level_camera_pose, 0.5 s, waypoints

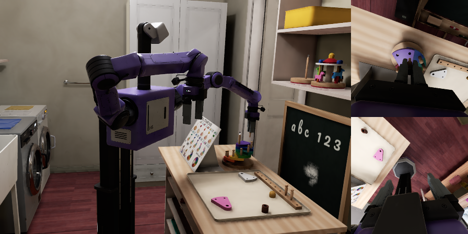R 73 247 1160, 0 100 0, -47 0 -88, 94. L 496 485 1973, -2 100 0, 33 0 -94, 14. Base. Camera 1505, 1 21 98, 100 -3 0
R518562540500600500453500412094 L624621743498600500533500406014 B500500500

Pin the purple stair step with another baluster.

L624628744498600500533500406000
